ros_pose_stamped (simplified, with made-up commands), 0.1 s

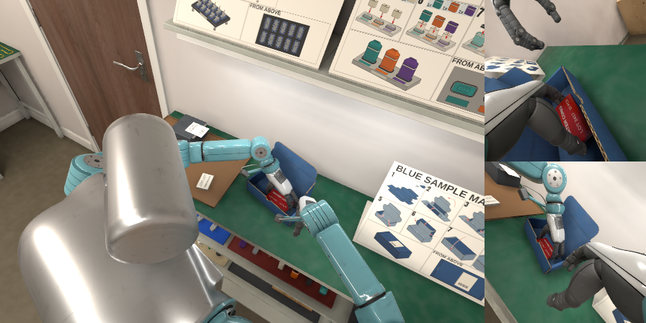R 471 -102 957, -6 6 -100, 88 48 -3, 62, tips 15 8 125, 21 85 125, 4 85 125. L 559 32 846, 9 0 -100, -11 99 -1, 90, tips 14 5 124, 21 -100 125, 4 -101 125. Base. Camera 17 -292 1741, 48 46 -75, 72 -69 3
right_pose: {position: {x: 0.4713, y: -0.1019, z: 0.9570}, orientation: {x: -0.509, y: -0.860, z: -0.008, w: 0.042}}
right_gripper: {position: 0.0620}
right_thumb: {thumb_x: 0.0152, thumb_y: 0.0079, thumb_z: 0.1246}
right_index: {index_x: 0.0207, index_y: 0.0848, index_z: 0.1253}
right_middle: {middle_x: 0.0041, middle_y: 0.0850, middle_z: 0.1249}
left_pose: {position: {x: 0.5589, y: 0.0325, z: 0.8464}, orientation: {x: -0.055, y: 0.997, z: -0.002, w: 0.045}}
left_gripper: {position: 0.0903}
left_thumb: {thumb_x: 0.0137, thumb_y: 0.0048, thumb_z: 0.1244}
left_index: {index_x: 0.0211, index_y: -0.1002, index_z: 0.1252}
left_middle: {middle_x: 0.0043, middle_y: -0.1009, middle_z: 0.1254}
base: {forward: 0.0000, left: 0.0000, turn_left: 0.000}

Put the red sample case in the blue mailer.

right_pose: {position: {x: 0.4716, y: -0.1020, z: 0.9567}, orientation: {x: -0.509, y: -0.860, z: -0.008, w: 0.041}}
right_gripper: {position: 0.0622}
right_thumb: {thumb_x: 0.0148, thumb_y: 0.0076, thumb_z: 0.1242}
right_index: {index_x: 0.0206, index_y: 0.0850, index_z: 0.1253}
right_middle: {middle_x: 0.0042, middle_y: 0.0852, middle_z: 0.1249}
left_pose: {position: {x: 0.5594, y: 0.0332, z: 0.8445}, orientation: {x: -0.055, y: 0.997, z: -0.001, w: 0.044}}
left_gripper: {position: 0.0758}
left_thumb: {thumb_x: 0.0148, thumb_y: -0.0041, thumb_z: 0.1254}
left_index: {index_x: 0.0211, index_y: -0.0941, index_z: 0.1262}
left_middle: {middle_x: 0.0045, middle_y: -0.0979, middle_z: 0.1254}
base: {forward: -0.0001, left: 0.0001, turn_left: 0.000}
